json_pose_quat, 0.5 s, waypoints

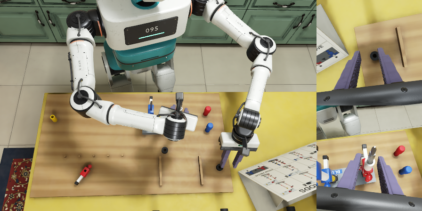R 412 33 193, -51 35 -79, 57 82 0, 36. L 656 159 105, 32 -13 -94, -35 -94 1, 38. Base. Camera 766 -221 1103, -39 18 -90, 32 95 5
{"right": {"position": [0.412, 0.033, 0.193], "rotation": [0.311, -0.284, -0.902, -0.098], "gripper": 0.036}, "left": {"position": [0.656, 0.159, 0.105], "rotation": [0.034, 0.969, -0.172, 0.173], "gripper": 0.038}, "base": [0.000, 0.000, 0.000]}

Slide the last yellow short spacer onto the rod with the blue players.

{"right": {"position": [0.439, 0.012, 0.236], "gripper": 0.046}, "left": {"position": [0.649, 0.151, 0.092], "rotation": [0.037, 0.964, -0.169, 0.200], "gripper": 0.054}}
